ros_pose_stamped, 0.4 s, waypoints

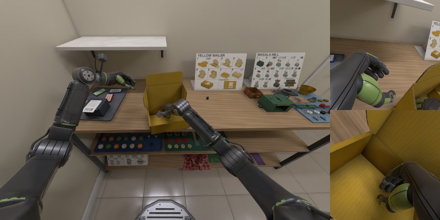R 594 -6 19, 10 5 -99, 91 41 11, 12, tips 15 34 124, 21 60 125, 4 61 126, -12 61 122, -28 63 109. L 639 179 228, 10 -75 -65, -99 -13 -1, 37, tips 15 -21 124, 21 -72 125, 4 -72 125, -12 -73 122, -27 -74 109. Base. Head 0 43. Camera 105 2 542, 73 0 -68, 0 -100 0
right_pose: {position: {x: 0.5939, y: -0.0059, z: 0.0191}, orientation: {x: 0.542, y: 0.838, z: 0.048, w: 0.027}}
right_gripper: {position: 0.0117}
right_thumb: {thumb_x: 0.0151, thumb_y: 0.0337, thumb_z: 0.1241}
right_index: {index_x: 0.0210, index_y: 0.0599, index_z: 0.1250}
right_middle: {middle_x: 0.0038, middle_y: 0.0608, middle_z: 0.1257}
right_ring: {ring_x: -0.0123, ring_y: 0.0609, ring_z: 0.1216}
right_little: {little_x: -0.0277, little_y: 0.0626, little_z: 0.1089}
left_pose: {position: {x: 0.6394, y: 0.1788, z: 0.2278}, orientation: {x: 0.681, y: -0.600, z: 0.317, w: 0.274}}
left_gripper: {position: 0.0367}
left_thumb: {thumb_x: 0.0153, thumb_y: -0.0205, thumb_z: 0.1243}
left_index: {index_x: 0.0212, index_y: -0.0720, index_z: 0.1252}
left_middle: {middle_x: 0.0040, middle_y: -0.0725, middle_z: 0.1251}
left_ring: {ring_x: -0.0125, ring_y: -0.0727, ring_z: 0.1218}
left_little: {little_x: -0.0272, little_y: -0.0738, little_z: 0.1089}
base: {forward: 0.0000, left: 0.0000, turn_left: 0.000}
head: {pan: 0.001, tilt: 0.751}

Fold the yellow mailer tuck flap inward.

right_pose: {position: {x: 0.5908, y: -0.0084, z: 0.0070}, orientation: {x: 0.542, y: 0.839, z: 0.042, w: 0.023}}
right_gripper: {position: 0.0283}
right_thumb: {thumb_x: 0.0161, thumb_y: 0.0171, thumb_z: 0.1264}
right_index: {index_x: 0.0210, index_y: 0.0601, index_z: 0.1250}
right_middle: {middle_x: 0.0038, middle_y: 0.0607, middle_z: 0.1258}
right_ring: {ring_x: -0.0123, ring_y: 0.0610, ring_z: 0.1216}
right_little: {little_x: -0.0276, little_y: 0.0627, little_z: 0.1089}
left_pose: {position: {x: 0.6908, y: 0.1091, z: 0.2688}, orientation: {x: 0.704, y: -0.629, z: 0.267, w: 0.192}}
left_gripper: {position: 0.0162}
left_thumb: {thumb_x: 0.0153, thumb_y: -0.0291, thumb_z: 0.1244}
left_index: {index_x: 0.0212, index_y: -0.0604, index_z: 0.1254}
left_middle: {middle_x: 0.0040, middle_y: -0.0606, middle_z: 0.1254}
left_ring: {ring_x: -0.0126, ring_y: -0.0613, ring_z: 0.1215}
left_little: {little_x: -0.0274, little_y: -0.0629, little_z: 0.1091}
base: {forward: -0.0001, left: 0.0000, turn_left: 0.000}
